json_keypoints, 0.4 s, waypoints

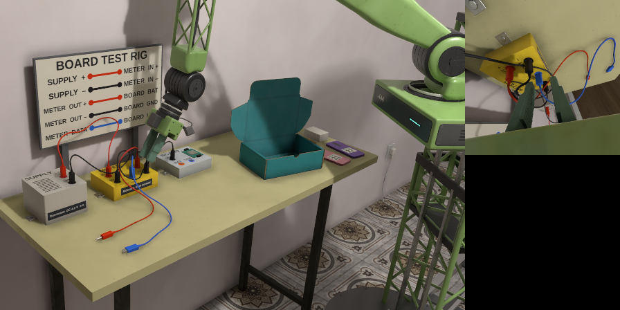R 861 -57 895, 44 26 -86, -48 88 2, 28. Base. Camera 879 1272 1502, -18 -90 -40, -98 16 8
{"arm": {"points": [807.7, -88.3, 998.0, 872.7, -77.8, 894.7, 849.6, -35.4, 895.9]}, "base": [0.0, 0.0, 0.000]}

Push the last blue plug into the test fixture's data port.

{"arm": {"points": [804.0, -43.1, 1009.8, 854.6, -55.0, 899.0, 844.3, -7.9, 899.8]}, "base": [0.1, 0.0, 0.000]}
